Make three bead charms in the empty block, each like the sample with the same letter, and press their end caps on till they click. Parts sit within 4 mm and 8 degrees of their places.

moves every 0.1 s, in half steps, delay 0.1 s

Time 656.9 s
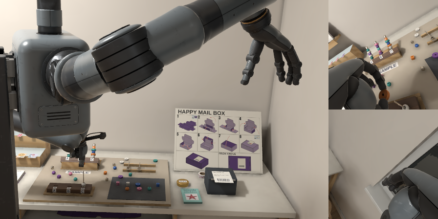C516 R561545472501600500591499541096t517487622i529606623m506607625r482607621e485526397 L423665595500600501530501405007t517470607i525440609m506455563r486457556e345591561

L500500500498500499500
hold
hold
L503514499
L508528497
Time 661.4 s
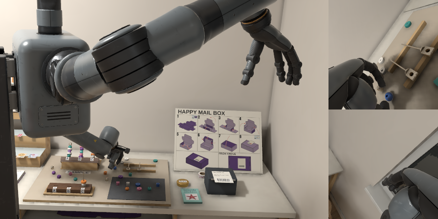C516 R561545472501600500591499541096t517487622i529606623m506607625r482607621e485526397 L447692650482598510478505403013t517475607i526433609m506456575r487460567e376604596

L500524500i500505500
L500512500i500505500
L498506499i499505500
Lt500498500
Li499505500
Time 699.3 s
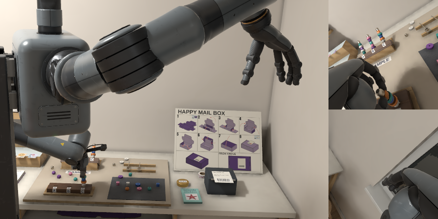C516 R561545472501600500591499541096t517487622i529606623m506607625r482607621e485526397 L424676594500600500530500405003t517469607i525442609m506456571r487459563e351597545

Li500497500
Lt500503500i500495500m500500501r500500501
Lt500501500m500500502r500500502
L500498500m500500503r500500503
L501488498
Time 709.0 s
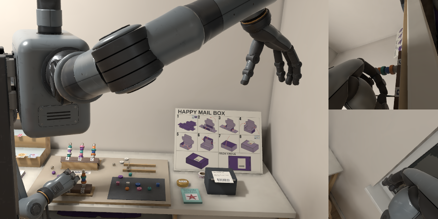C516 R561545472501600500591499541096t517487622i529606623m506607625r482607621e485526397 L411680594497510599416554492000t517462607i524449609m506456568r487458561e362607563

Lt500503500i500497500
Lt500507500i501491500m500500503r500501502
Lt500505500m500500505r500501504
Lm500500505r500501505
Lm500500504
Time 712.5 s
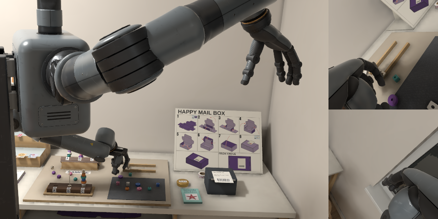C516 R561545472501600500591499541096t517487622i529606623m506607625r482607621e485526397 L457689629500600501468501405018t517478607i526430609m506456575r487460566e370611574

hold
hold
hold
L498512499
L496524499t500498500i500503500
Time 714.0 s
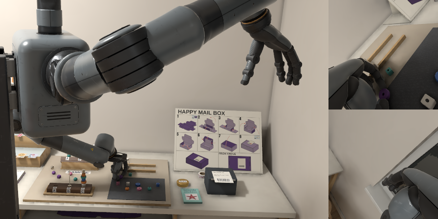C516 R561545472501600500591499541096t517487622i529606623m506607625r482607621e485526397 L456695628500600500468500405007t517472607i525439609m506456575r487460566e372612573

L498486499t500498499i500504498
L495458496t500499500i500501500m500500497r500500497
L485434490500496500500i500501500m500500497r500500497
L466420476500492500500m500500497e453476484
L448420462500486500500i500503499m500500497r500499498e444470467
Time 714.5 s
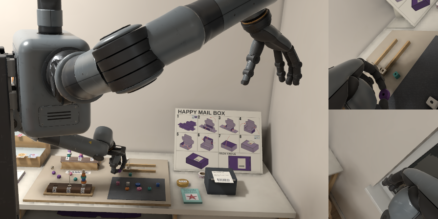C516 R561545472501600500591499541096t517487622i529606623m506607625r482607621e485526397 L453682626501600500471500404007t517471607i525439609m506456570r487459561e365608571

L435432453499478502500t501498499i500503498m500500497r500499498e445470448
L428442448499474502500i500504498m500500497r500499498e448466436
L424450447500474500500t501497498m500500497r500499497e450460431
L422454446500474500500t501496498i500504498e449452426
L421454443499476502500i500505498m500499498r500499498e454446426
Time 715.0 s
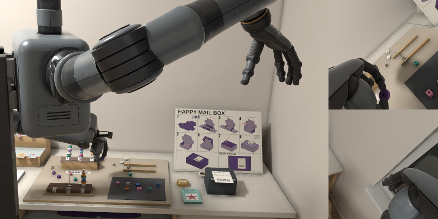C516 R561545472501600500591499541096t517487622i529606623m506607625r482607621e485526397 L434666612501600500493500400006t517471607i525440608m506456565r487458558e350598554

L421454443499476502500t501495498i500507498e456438425
L419456443500474500500e462430423
L426472447500472500500e471434431
L440498455498472499500e464442503
L450518463497472501500i500505497m500500499e455450588
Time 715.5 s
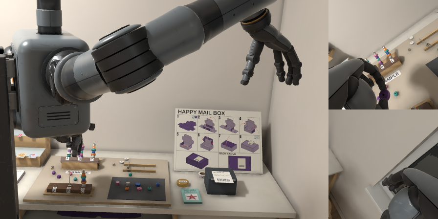C516 R561545471501600500591499541096t517487622i529606623m506607625r482607621e485526397 L414657597501600500517500402006t517470607i525440609m506455564r486457557e340580540

L463536479499478502500i500506497e473478595
L481546493499484502500e500512545
L494532498497490501500i500505497e509520510
L501510496t501498499i500504498m500500501
L501500496500500500500i500503499m500500502r500501501
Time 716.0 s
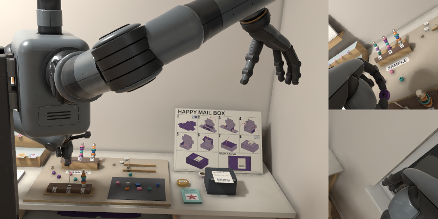C516 R561545472501600500591499541096t517487622i529606623m506607625r482607621e485526397 L409665594500600500530500405006t517470607i525440609m506455563r486457557e337579552

Lm500500503r500501502
L499504502
L502516501m500500502r500500502
L503530497
L501530496
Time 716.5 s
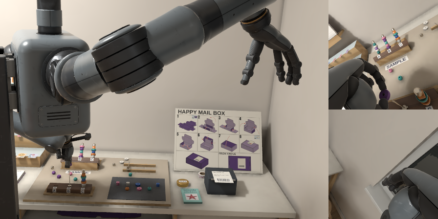C516 R561545472501600500591499541096t517487622i529606623m506607625r482607621e485526397 L409668594500600500530500405006t517470607i525440610m506455567r487458559e338581552

L501524496
L501524498
L500530500
L501546503e513522510
L501560503e517528511
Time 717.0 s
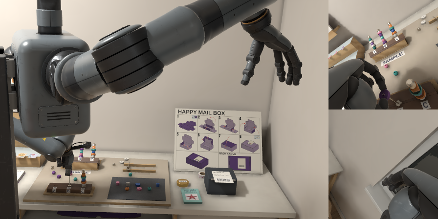C516 R561545472501600500591499541096t517487622i529606623m506607625r482607621e485526397 L410677593500600500530500405006t517470607i525440610m506455567r487458560e341586552

L499558502t500499500i500501500e519528507
L500546500t500501500i500499500e516522504
L500528500i500499500e509512504
Lt500502500i500498500
Lt500503500i500498500
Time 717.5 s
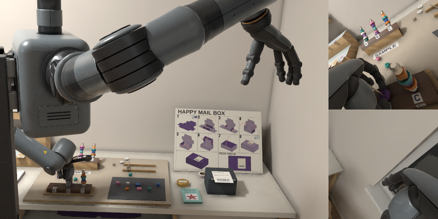C516 R561545472501600500591499541096t517487622i529606623m506607625r482607621e485526397 L410687594500600500530500405009t517472607i525438610m506455567r487458560e344590554

Lt500506500i500494499m500500501r500500501
Lt501504500m500501504r500501504
Lt500501500m500500505r500501505
L500496500m500500505r500501505
L501474498t500498500m500500504
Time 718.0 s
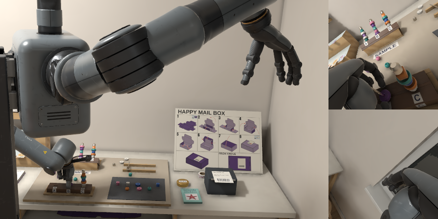C516 R561545472501600500591499541096t517487622i529606623m506607625r482607621e485526397 L410687594500600500530500405016t517476607i526432609m506456572r487459565e344590554

L498446499
L500418500m500500502r500500501e474462494
L500402504500498500500m500500501e474458496
L506410524499492502500e487478499
L514430546499484504500e509514504
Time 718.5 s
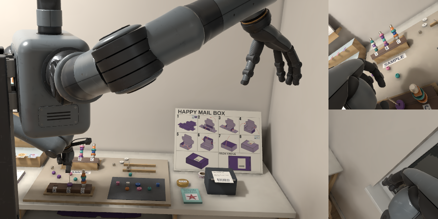C516 R561545472501600500591499541096t517487622i529606623m506607625r482607621e485526397 L410666596500600500532500405014t517475607i526432609m506456575r487459566e339582552

L520460568497474507500e534554513
L518486585496468509500e554578521
L502498589496466509500e553570525
L477504586496464509500e544552524
L460516575496464509500e537538521
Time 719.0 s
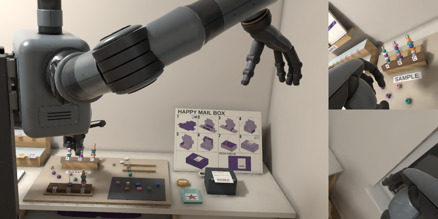C516 R562545472501600500591499541096t517487622i529606623m506607625r482607621e485526397 L411661617493600495559500419014t517475607i526432609m506456575r487459566e350598557

L454532563496464509500e535532520
L463548546496464509500e541536516
L478562528496464509500e550540515
L492578514497464507500e556542516
L498588506499464508500e562540516
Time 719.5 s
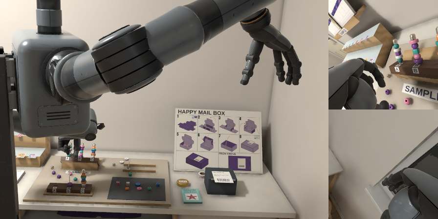C516 R561545472501600500591499541096t517487622i529606623m506607625r482607621e485526397 L402676627489599487583502444014t517475607i526432609m506456575r487459566e363608562

L499576502499472508500
L499556502498480506500
L499530502499488502500
L500510500
hold
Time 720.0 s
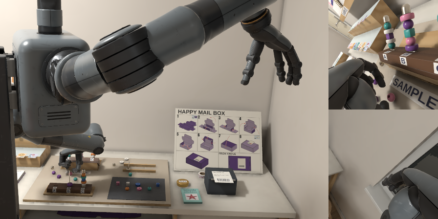C516 R561545472501600500591499541096t517487622i529606623m506607625r482607621e485526397 L402689628487598484591506459014t517475607i526432609m506456575r487459566e372613564

hold
L498512499
L498526499t500498501i500503500
L500528500t500496501i499505500
L500524500t500496500i499505500
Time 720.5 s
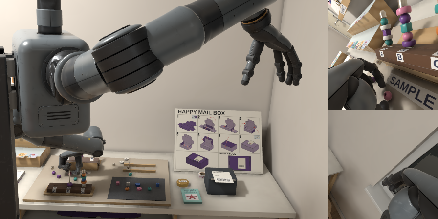C516 R561545472501600500591499541096t517487622i529606623m506607625r482607621e485526397 L402693627487598484591506458011t517473608i526435609m506456575r487459566e373614565

Lt500497500i499505500
L501504498i499505500
Lt500498500i499505500
Lt500498500i499505500
Lt500501499i500501499
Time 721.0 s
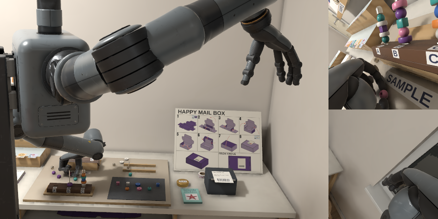C516 R561545472501600500591499541096t517487622i529606623m506607625r482607621e485526397 L402694627487598485591506458005t517470608i525441609m506456575r487459566e374614565

L498502499t501498498i500502498m500500498r500500498
L499496497t501496498i500504497m500500497r500500497
L501474492
L504452484500502500500t501495499i500505498m500500497r500500497
L505446472500512500500t501494499m500500497r500500497e468486483
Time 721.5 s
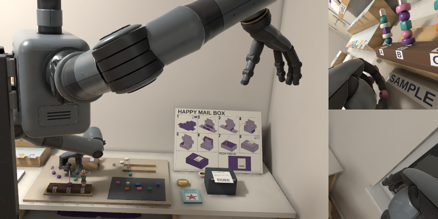C516 R561545472501600500591499541096t517487622i529606623m506607625r482607621e485526397 L402689626487598485590506458004t517469607i525442608m506456572r487459563e372613563

L506450462499524502500i500505499m500500497e458478481
L508454458499530502500i500506498m500500497r500500497e454474480
L509458456500532500500m500500497
L511458451500534500500
L510454446500536500500t501494498i500506497m500500497r500499498
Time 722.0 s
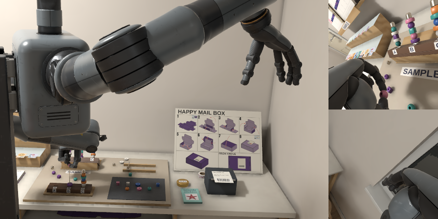C516 R561545472501600500591499541096t517487622i529606623m506607625r482607621e485526397 L405676614483598489575506435003t517469607i525443609m506456567r487459559e359606557

L511454444500536500500
L511458444498534499500
L509464450500534500500m500499498r500499498e459458501
L509468456500534500500
L508476458500534500500
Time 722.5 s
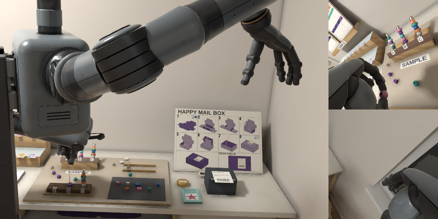C516 R561545472501600500591499541096t517487622i529606623m506607625r482607621e485526397 L408665600480598496549506413003t517469607i525443609m506455564r486458557e348595555

L509486461500534500500t501495498i500505498
L505502470500526500500
L502514484498518499500t501496499i500504498
L500514494498510499500t501498499i500503498m500500502r500500501
Lm500501503r500501502
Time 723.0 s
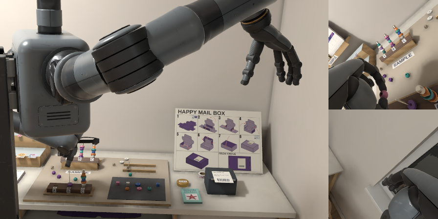C516 R561545472501600500591499541096t517487622i529606623m506607625r482607621e485526397 L409665594479598500529506405004t517469607i525442609m506455564r486457556e343589557

Lr500501503
Li500503499m500501502
L500502500
L503514499
L504526500
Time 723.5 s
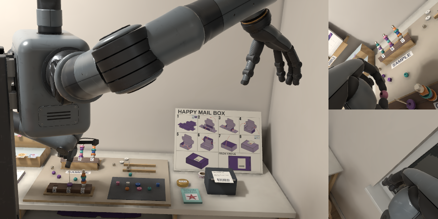C516 R561545472501600500591499541096t517487622i529606623m506607625r482607621e485526397 L409667594479598499530506405004t517469607i525442609m506456567r487458559e344589557

L504526500e508512507
L502522501
L500520500
L500518500
L500514500500500496500
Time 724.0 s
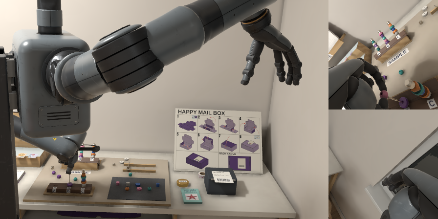C516 R561545472501600500591499541096t517487622i529606623m506607625r482607621e485526397 L410673594479598499529506405004t517469607i525442609m506456567r487458559e345592558

L500510500499500491500
L498510499501500481500
L498514499501500475500
L498524499501500477500
L498534499500500483500m500500501r500500501
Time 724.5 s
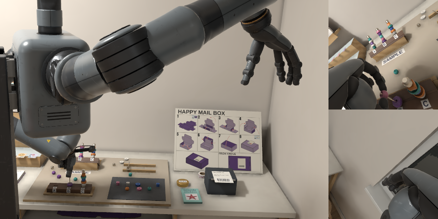C516 R561545472501600500591499541096t517487622i529606623m506607625r482607621e485526397 L410677594496600500530501405004t517469607i525442609m506456567r487458559e342587557

L499540502499500491500t500499500i500501500m500500501r500500501e503504508
L501540503t500501500i500499500m500500499r500500499e509514510
L502526501501500498500t500502500m500500499r500500499
Lt500502500i500498500
Lt500503500i500497500
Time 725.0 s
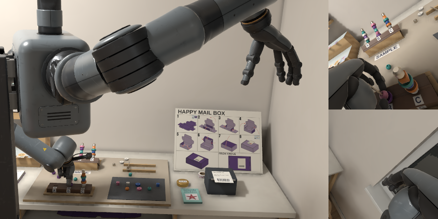C516 R561545472501600500591499541096t517487622i529606623m506607625r482607621e485526397 L410685594500600500530500405006t517471607i525441609m506456566r487458559e343589558

Lt500504500i500495500m500500501r500500501
Lt500501500i500495500m500500504r500501504
L500496500t500499500m500500506r500501505
L500474500m500500506r500501505
L499448502t501500500i500498499m500500504r500500504
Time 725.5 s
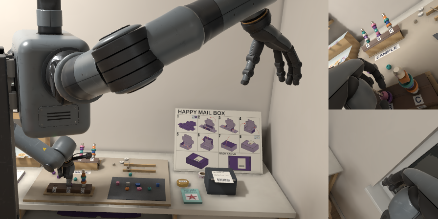C516 R561545472501600500591499541096t517487622i529606623m506607625r482607621e485526397 L410683594500600500530500405011t517473608i526435610m506456572r487460564e342588557

L501422503t500501500e480466501
L507412505500502500500m500500501e479464505
L520430514501510503500m500500501e490482515
L534460524503518503500e502500529
L540482529503526503500
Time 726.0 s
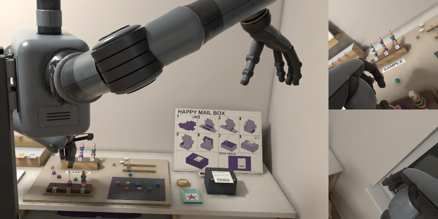C516 R561545472501600500591499541096t517487622i529606623m506607625r482607621e485526397 L414665597499600501523501403012t517474608i526434609m506456575r487459566e339582560

L538494528503534503500
L538502528504536501500
L542506529504534501500
L546510531505534504500e517510554
L550510532505536504500e520508559
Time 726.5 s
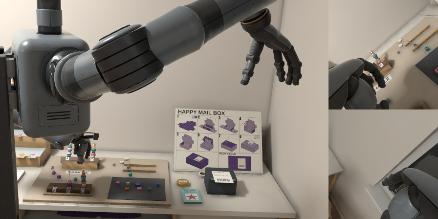C516 R561545472501600500591499541096t517487622i529606623m506607625r482607621e485526397 L426665605497600505491504400012t517474608i526434609m506456575r487459566e342584573

L549512534504536501500e521504556
L549512534504534501500e521502551
L547512534503534503500
L547510534503536503500
L547510534504536501500
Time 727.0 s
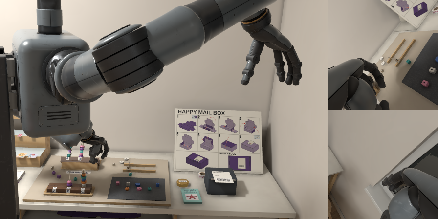C516 R561545472501600500591499541096t517487622i529606623m506607625r482607621e485526397 L439669615496600509459506409012t517474608i526434609m506456575r487459566e349585588

L547512534504534501500
L547512534504534501500e532496549
L547510534503534503500e533492552
L549510534505534504500e534494545
L547512534504536501500e535494542
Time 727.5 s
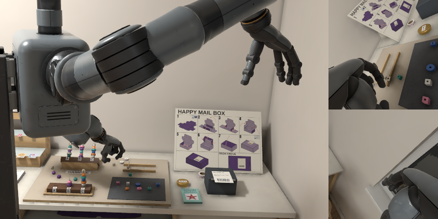C516 R561545472501600500591499541096t517487622i529606623m506607625r482607621e485526397 L452672624497599514431508428012t517474608i526434609m506456575r487459566e357584601

L543514532504536501500
L542514529504534501500
L537518525503534503500
L534522524503534503500
L530526522504534501500
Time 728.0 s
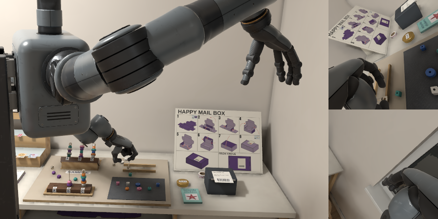C516 R561545472501600500591499541096t517487622i529606623m506607625r482607621e485526397 L463677632499598517411507455012t517474608i526434609m506456575r487459566e367583610

L525532518504534501500
L520542514503536503500
L515546510503534503500
L509540506504526501500
L503528503502518501500
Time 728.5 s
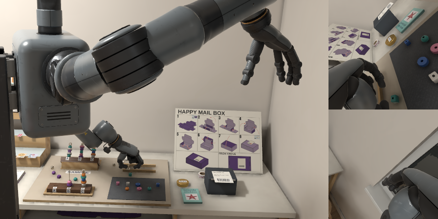C516 R561545472501600500591499541096t517487622i529606623m506607625r482607621e485526397 L468688636502598521401506484012t517474608i526434609m506456575r487459566e375588612

L500516500500510500500
hold
hold
hold
L500510500
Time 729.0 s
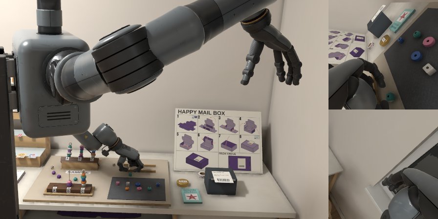C516 R561545472501600500591499541096t517487622i529606623m506607625r482607621e485526397 L468690636503598520401506488012t517474608i526434609m506456575r487459566e376589611

L497522501t500497500i500502500
L497526501t500495500i499505500
L500522500
L500512500i499505500
Li499505500
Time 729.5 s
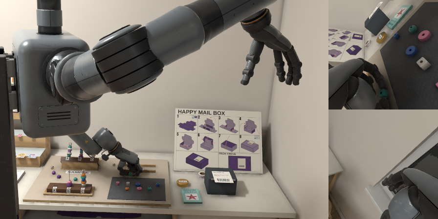C516 R561545472501600500591499541096t517487622i529606623m506607625r482607621e485526397 L468695636503598520401506488005t517469607i525439609m506456575r487459566e377594608

Lt500499500
L500502500t500499500i499505500
Lt500502500i500501500
Lt501499499i500502499m500500499
L496496499t501496499i500503498m500500497r500500497
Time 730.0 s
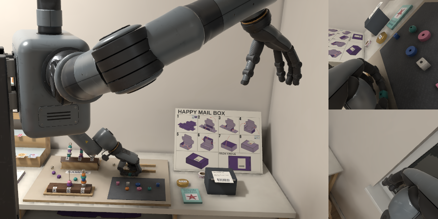C516 R561545472501600500591499541096t517487622i529606623m506607625r482607621e485526397 L468695636503598520401506488003t517469607i525443609m506456575r487459566e377594608

L486480492t501495498i500504497
L476464484500498500500i500504498m500500497r500500497
L472466478500484500500t501496499i500504499m500500497r500500497
L472474478500472500500t501497500i500503499m500500497e466488487
L470478478500466500500i500504498m500500497r500500497e467492481
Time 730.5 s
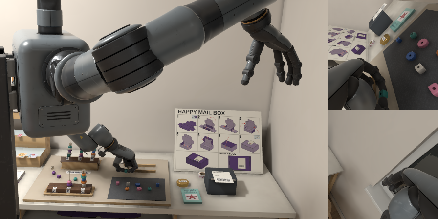C516 R561545472501600500591499541096t517487622i529606623m506607625r482607621e485526397 L462688632501598520403506478002t517468607i525443609m506456570r487459562e369588607

L468478477500464500500t501496499i500505498m500500497r500500497
L462476472500464500500t501495498i500505497m500500497
L458474471500464500500i500506497m500500497r500499498
L457474468500464500500m500500497r500499498
L457474468500466500500t501494498m500499498e466498465
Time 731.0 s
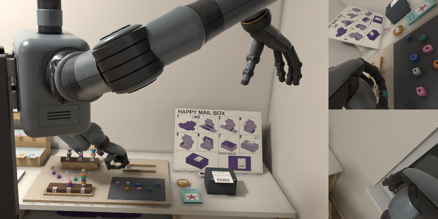C516 R561545472501600500591499541096t517487622i529606623m506607625r482607621e485526397 L452681624494598520416506446002t517468607i525443609m506456565r487458558e358588598

L457474468500466500500r500499499e468496466
L457474468499464502500
L456474470499464502500
L457474468500466500500
L457474468502466501500
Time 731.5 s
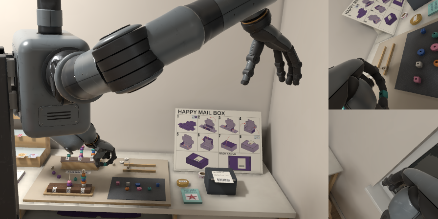C516 R561545472501600500591499541096t517487622i529606623m506607625r482607621e485526397 L439674615488598516438506421002t517468607i525443609m506455564r486458557e350587587

L456474470501464503500
L456476470499464502500e481500456
L456476470500464500500e481496456
L454474469500466500500e482496452
L454474469500466500500e483496450
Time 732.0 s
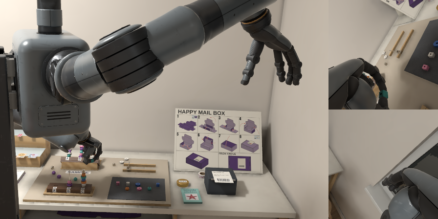C516 R561545472501600500591499541096t517487622i529606623m506607625r482607621e485526397 L427666607483598512468506405002t517468607i525443609m506455564r486458557e344586574

L456474470499464502500e487498450
L459476469499464502500e489498451
L462482472500464500500
L464486477500466500500
L469492479499466502500
